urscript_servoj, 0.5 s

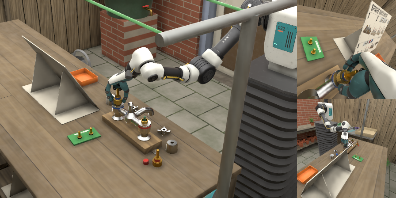R joints 38 15 73 -18 -90 54, 568 -441 124, 1 1 -100, 42 -91 -1, 40, tips 15 19 124, 24 74 125, 6 74 125, -10 40 66, -21 39 59. Torso joints 400. Base. Camera 1471 617 949, -62 -60 -51, -71 71 2
servoj([0.6714, 0.2691, 1.2683, -0.3152, -1.5737, 0.9490])
rq_move(149)
set_thumb([0.015, 0.019, 0.124])
set_index([0.024, 0.074, 0.125])
set_middle([0.006, 0.074, 0.125])
set_ring([-0.010, 0.040, 0.066])
set_little([-0.021, 0.039, 0.059])
set_torso([0.400])
set_base([0.000, 0.000, 0.0000])

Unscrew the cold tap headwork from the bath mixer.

servoj([0.9923, 0.1821, 0.6706, -0.5418, -1.7747, 1.6882])
rq_move(172)
set_thumb([0.015, 0.023, 0.124])
set_index([0.024, 0.070, 0.125])
set_middle([0.006, 0.069, 0.125])
set_ring([-0.010, 0.041, 0.066])
set_base([0.000, 0.000, 0.0004])
